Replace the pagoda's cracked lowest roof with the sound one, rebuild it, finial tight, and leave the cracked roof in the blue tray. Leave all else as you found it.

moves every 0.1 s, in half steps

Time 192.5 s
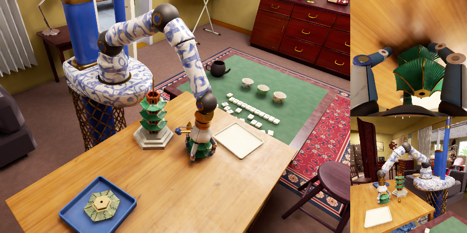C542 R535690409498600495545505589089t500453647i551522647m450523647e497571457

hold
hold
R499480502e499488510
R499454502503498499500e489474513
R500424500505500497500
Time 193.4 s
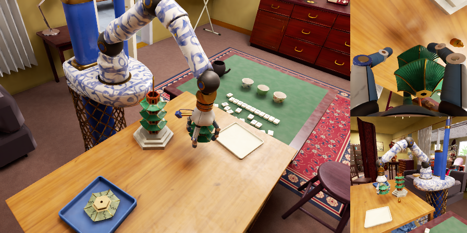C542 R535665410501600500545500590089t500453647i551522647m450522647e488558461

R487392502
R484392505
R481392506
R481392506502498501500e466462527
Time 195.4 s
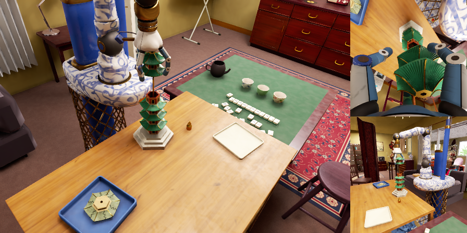C542 R485608428502600501543498590089t500453647i551522647m450522647e437529492

R500508500
hold
hold
hold
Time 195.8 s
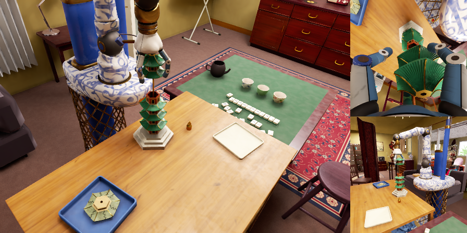C542 R485609428501600501543498590089t500453647i551522647m450522647e438529492

R501504498500506500500
R501508498500512500500
R501510498
R501512498500504500500
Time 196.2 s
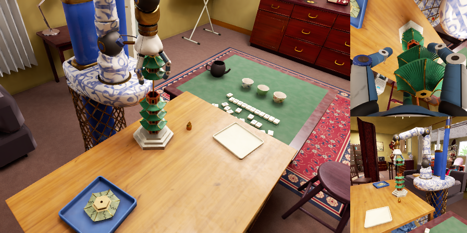C542 R485611428501600501548498588089t500453647i551522647m450522647e438529492

R498514499
R500514500
R500518500
R500524500
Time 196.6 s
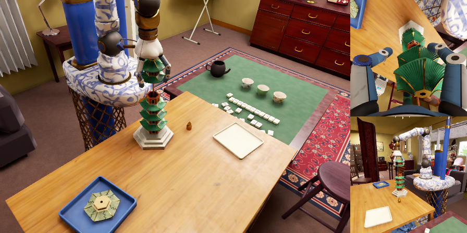C542 R485614428501600501548498588089t500453647i551522647m450522647e439529491

R500530500
R500534500
R500536500
R498536499
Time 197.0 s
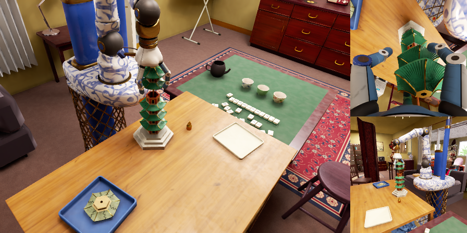C542 R485621428501600501548498588089t500453647i551522647m450522647e441529489

R498536499
R500536500
R500534500
R500528500
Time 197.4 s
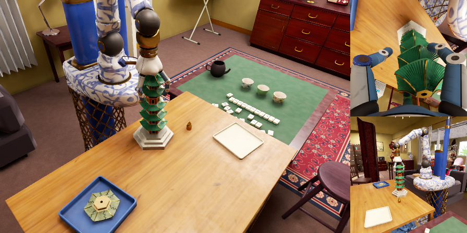C542 R485629428501600501548498588089t500453647i551522647m450522647e444530487

R500520500
R500514500
R500512500
R500510500
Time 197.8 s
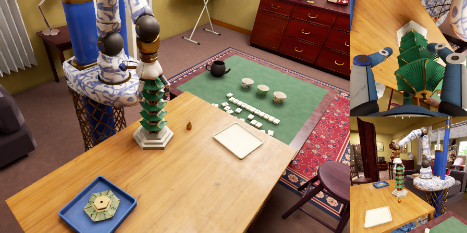C542 R485632428501600501548498588089t500453647i551522647m450522647e445530486

hold
hold
R497500497i485495499m514496499
R497500495t500495500i491498500m509499500
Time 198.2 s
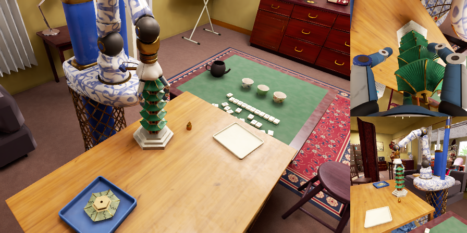C542 R485633428501600501548498588089t500453647i551522647m450522647e446530486

R496500492t500487500i501504501m499504501
R495500490t500482500i507508500m492508500
R495500490t500485500i508509500m492509500
R497496495i506509499m493508499
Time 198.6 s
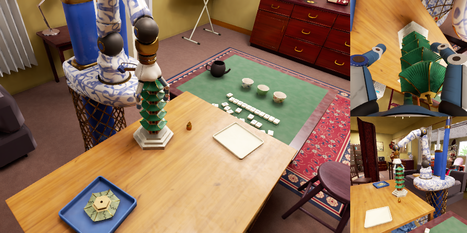C542 R484634426501600501548498588111t500436647i556529647m444530647e446530485

R498476499i502505499m498504499
R498448499i500502500m500501500
R500418500498500499500
R504398501497500501500i500499500
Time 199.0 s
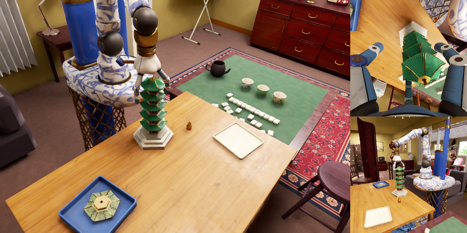C542 R484624426501600501548499588118t500433647i558534647m442533647e442530488

R512392508499502502500
R529406516499504502500t500503500i498499500m502499500
R560442530500510500500t500509500i494496500m507496500
R588478545500516500500t500511500i490494500m510494500
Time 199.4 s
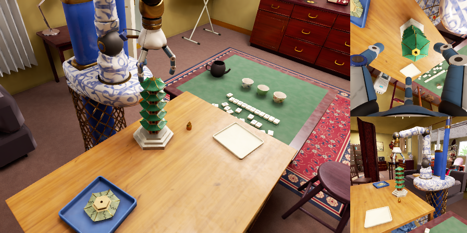C542 R490605429501600499551500586113t500436647i556532647m444532647e439529492

R605498553502518501500t500509500i490494500m510494500
R607504554502518501500t500506500i490494500m510494500
R603516552500522500500i490494500m510494500
R595534550501526498500t500504500i490494500m510494500
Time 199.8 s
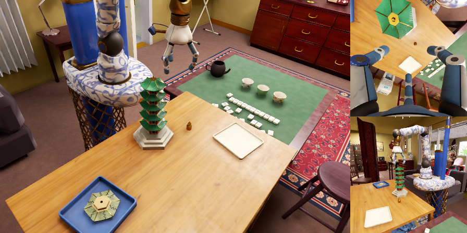C542 R511606440500600499563501578087t500446647i544525647m456525647e447530489

R577562540501528498500t500506499i490494500m510494500
R556590529501532498500t500508500i489494500m511494500
R534608517501534498500t500510500i489494500m511494500
R520614511501534498500t500512500i489494500m511494500
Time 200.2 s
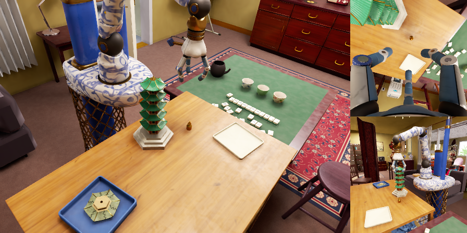C542 R524623447500600500579500562063t500454647i532518647m469518647e458533486

R515616507501532498500t500512500i494497500m505497500e552518489
R513618506499532497500t500513500i495497500m505497500
R515616507499532497500t500506500i499499500m502499500
R513614506501532498500t500503499i493496498m508496498
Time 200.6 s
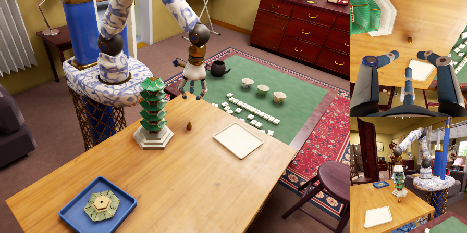C542 R527647449500600500591500542043t500469647i525514647m475514647e470537483

R509616505500524500500t500503500i498499500m502499500
R506612502498516499500t500503499i497499499m503498499
R502588501t500508498i494497498m506496498
R498562499t500501500i501500500m499500500
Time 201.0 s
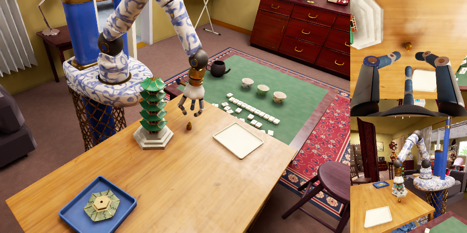C542 R529669449500600500595500530034t500473646i521512646m480512646e483546479

R498532499t500503499i496498499m503498499
Rt500499501i504502501m495503501
Ri503502501
hold
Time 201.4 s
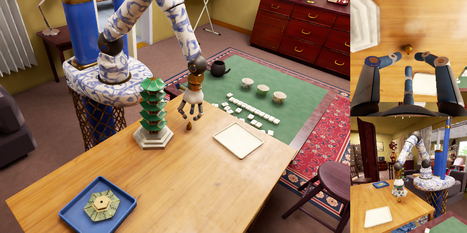C542 R529673449500600499595500530034t500474646i521512646m479512646e485548477

R498502499
R497518501
R496536501
R498552499
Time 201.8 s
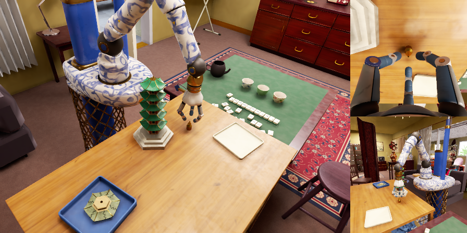C542 R529677449500600499595500530037t500474646i523513646m477513646e487549476

R498558499
R500554500
R499542502
R500522500
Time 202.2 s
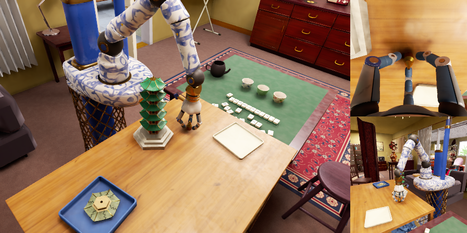C542 R528687449500600499595500530037t500474646i523513646m477513646e493556473

hold
R500500500
Rt500502500i498499500m501499500
Rt500504500i497498500m503498500
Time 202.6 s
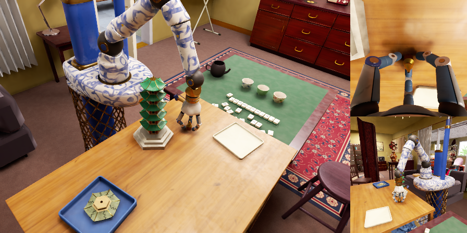C542 R528689449500600499595500530036t500475646i522513646m477513646e493556473

Rt500504500i496498500
Rt500504500i496498500m503498500
Rt500504500i496498500m503498500
Rt500504500i496498500m503498500
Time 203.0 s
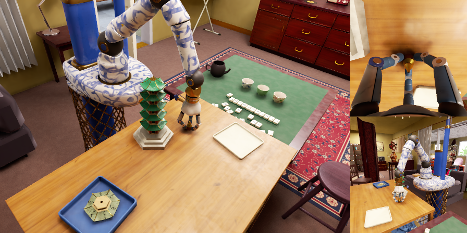C542 R528689449500600499595500530026t500480646i518511646m481511646e493556473

Rt500504500i496498500m503498500
Rt500504500i496498500m503498500
Rt500501500i500499500m500501500
Rt500503498i496497497m504498498
Rt500506497i492495496m509495496
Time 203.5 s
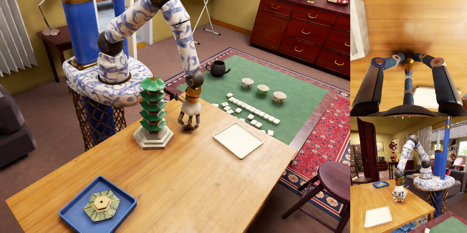C542 R528689449500600499595500530023t500482647i516509647m482510646e493556473

Rt500507497i491495496
Rt500505498i493496497m507496497
hold
hold
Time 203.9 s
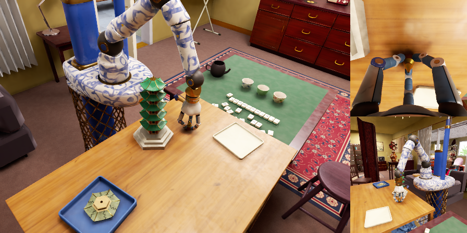C542 R528689449500600499595500530020t500483646i515509646m483509646e493556473

R500476500t500505498
R500448500
R498420499i492496496e460454527
R498400499502498501500t500506497i491496496m508495496e449448534
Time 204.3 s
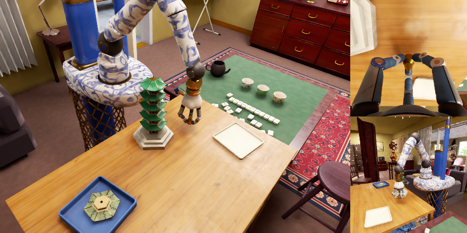C542 R528677449501600499595499530021t500482646i515509646m483509646e488551476

R500388500502494501500t500507497i490495495m509494496
R500388500500488500500m509494495
R498396499500478500500
R498406499501468503500
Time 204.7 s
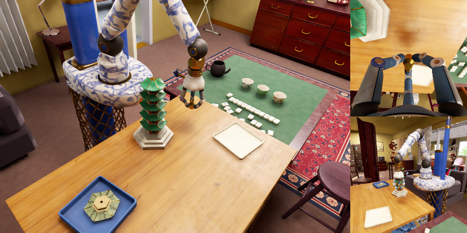C542 R528657449501600500592499539020t500483646i515509646m483509646e475540481

R499416497501464503500
R501424498500462500500
R498430499500462500500
R498430499500462500500
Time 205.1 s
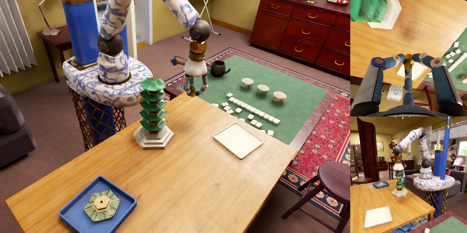C542 R528639449501600500577499564020t500483646i515509646m483509646e466536484

R498430499500462500500
R498430499500462500500
R498430499500462500500
R499430497499464502500
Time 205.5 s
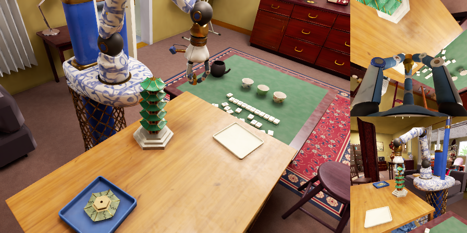C542 R527624449501600500556499583020t500483646i515509646m483509646e460533485

R499428497499464502500
R498432499502462501500
R492434498502462501500
R487438494500462500500
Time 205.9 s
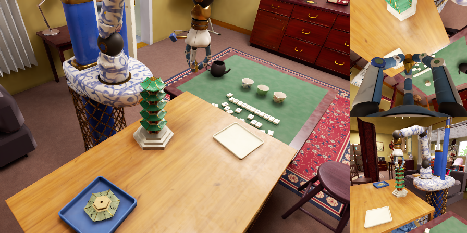C542 R526610449501600500532500595020t500483646i515509646m483509646e456532487

R478446491500462500500
R468454488500462500500
R456466481500464500500
R444474478500464500500
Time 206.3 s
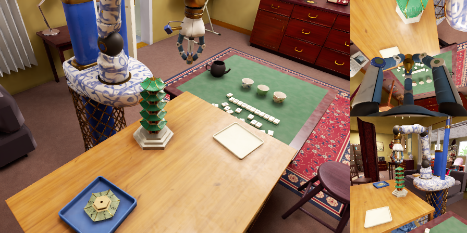C542 R519601445501600500505500600020t500483646i515509646m483509646e450531488

R431484473499462502500
R422494468499462502500
R416500467500462500500
R414500466500462500500
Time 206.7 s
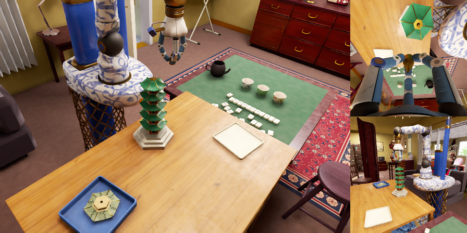C542 R502600439501600500478500598020t500483646i515509646m483509646e442529492

R414498468499462502500
R419500470499466502500
R442510477500476500500
R467520485500486500500
